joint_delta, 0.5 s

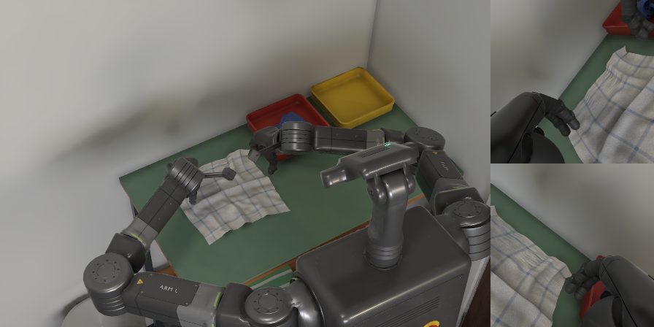R joints 73 23 -70 98 35 -86 63, 561 -41 81, 5 0 -100, 100 6 5, 46, tips 15 16 124, 23 77 125, 6 77 125, -10 40 66, -22 39 60. L joints 84 48 -83 103 56 -58 42, 561 162 82, 6 -1 -100, -94 35 -6, 46, tips 15 -16 124, 24 -77 125, 6 -77 125, -10 -40 67, -21 -39 60. Torso joints 242. Base. Camera -581 574 1588, 58 -29 -76, -45 -89 -1

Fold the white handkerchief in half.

R470480465442477550513501t500500500i500500500m500500500r500500500l500500500 L464456465464408472637499t500500500i500500500m500500500r500500500l500500500 T499 B500500500
